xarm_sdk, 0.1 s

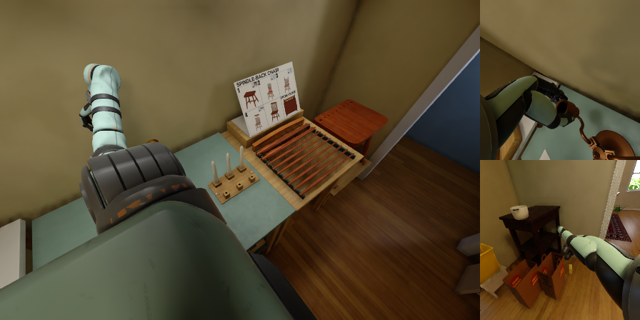R 276 -707 338, 74 6 -66, 8 -100 0, 0, tips 54 81 67, 19 68 88, 4 70 94. L -66 795 336, -1 -2 -100, 94 -35 0, 23, tips 13 -20 104, 20 -55 105, 5 -56 105. Base. Head 54 50. Camera 35 62 786, 37 52 -77, 81 -59 0
right.set_servo_cartesian([275.7, -707.1, 337.5, -179.9, -48.3, 4.7])
right.set_gripper_position(0)
right.move_thumb(54.4, 80.5, 67.3)
right.move_index(19.0, 67.9, 88.1)
right.move_middle(4.2, 70.4, 93.7)
left.set_servo_cartesian([-66.0, 795.4, 335.7, -179.8, 1.2, 69.5])
left.set_gripper_position(241)
left.move_thumb(13.4, -20.2, 104.4)
left.move_index(20.5, -54.8, 105.4)
left.move_middle(5.4, -56.3, 105.2)
base.move(0.0, 0.0, 0.0)
head.move(54.0, 50.0)

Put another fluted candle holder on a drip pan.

right.set_servo_cartesian([276.7, -706.8, 337.7, -179.9, -48.3, 4.7])
right.move_thumb(54.0, 80.8, 67.1)
right.move_index(19.1, 68.0, 88.1)
right.move_middle(4.3, 70.1, 93.8)
left.set_servo_cartesian([-29.1, 795.3, 319.5, -179.7, 1.3, 69.5])
left.set_gripper_position(86)
left.move_thumb(15.2, -35.2, 100.4)
left.move_index(19.1, -46.8, 103.0)
left.move_middle(5.1, -49.9, 102.9)
head.move(53.9, 50.0)
